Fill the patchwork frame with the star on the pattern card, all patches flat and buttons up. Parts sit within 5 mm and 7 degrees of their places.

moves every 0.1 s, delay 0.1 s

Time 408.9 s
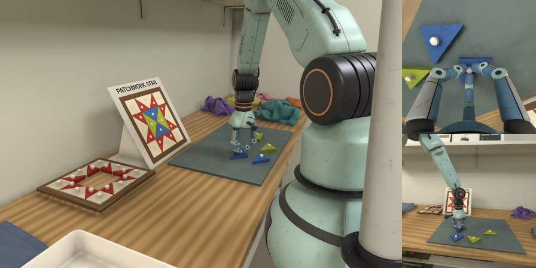C519 R539596488500600501402500522009t500488646i512507646m490506646e542460441

R500487500
R497481499
R492480496499500500500m506497497
R482482491
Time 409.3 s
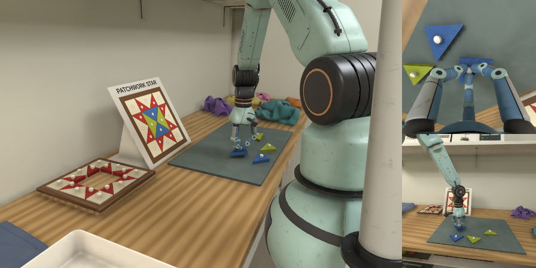C519 R538592488500600501403500522008t500488646i511507646m490505646e543457439

R471485484
R461489476500499500500
R455493470
R453497465
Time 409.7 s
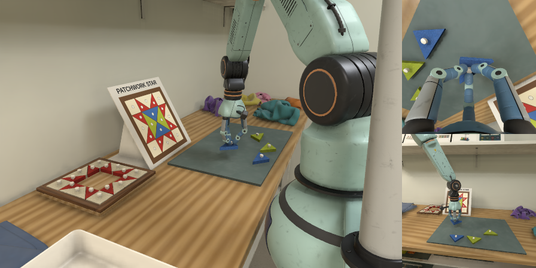C519 R526585481500600500402500522008t500488646i511507646m490506646e537452431

R452499461
R454500460
R454500460500499500500
R453500461
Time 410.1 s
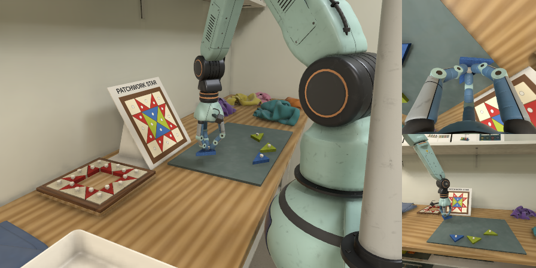C519 R505584466501600500402501521008t500488646i511507646m490506646e527450422

R452500462
R450500465t500505498i494495497m506498497
R447501468
R446501473499499501500
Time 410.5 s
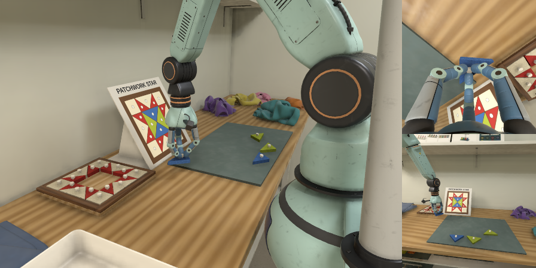C519 R484584450501600501402501521008t500488646i511507646m490506646e517450413

R443500478
R441500483
R440501489
R439501493
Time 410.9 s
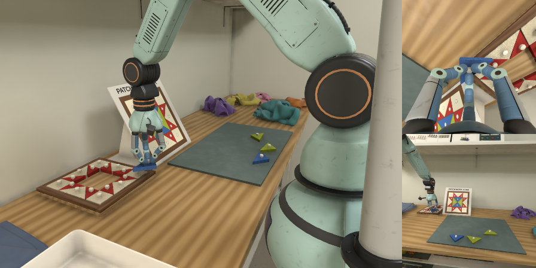C519 R459584440501600500402501520008t500488646i511506646m490506646e506456408

R439501498
R442502501500499501500
R450503503
R461507504
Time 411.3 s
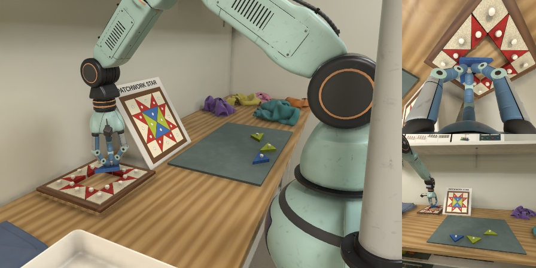C519 R433585439501600500402501519008t500488646i511506646m490506646e493468407

R475511504
R487511503
hold
R499501500
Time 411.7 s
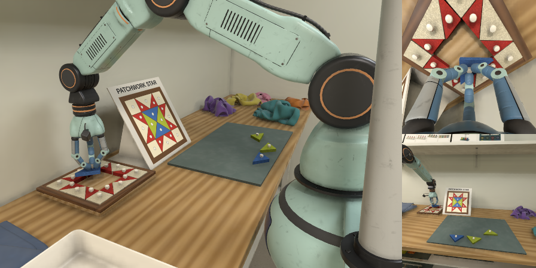C519 R421589441501600500402501519008t500489646i511506646m490506646e487479408

hold
hold
R499503502
R498507503500499500500
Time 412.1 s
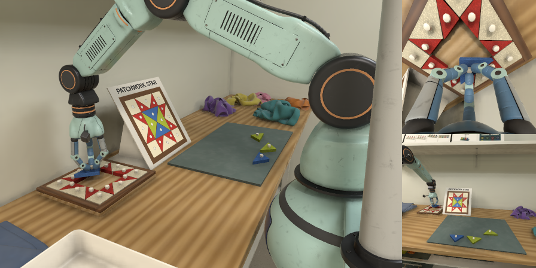C519 R421589440500600500402500519008t500489646i511506646m490506646e487480408

R498510502
R499510501
R499508500m505496498
R500507500
